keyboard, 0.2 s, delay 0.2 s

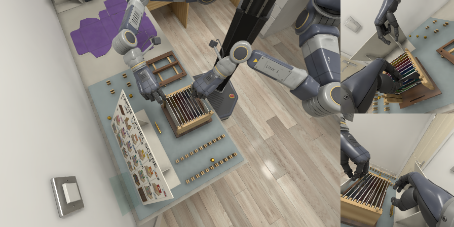R -46 590 280, 33 92 -21, 33 -32 -89, 21, tips 15 29 124, 24 65 125, 6 65 125, -10 40 66, -22 39 59. L 115 633 313, -5 100 -6, 87 7 49, 0, tips 15 -37 125, 24 -52 126, 7 -53 125, -10 -43 56, -22 -42 51. Base. Camera 813, -1 94 33, 100 1 0

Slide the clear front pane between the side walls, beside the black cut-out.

L> r2 z12 thumb -1 1 0 index 0 -6 0 middle 0 -4 0 ring 0 0 3 little -1 1 3
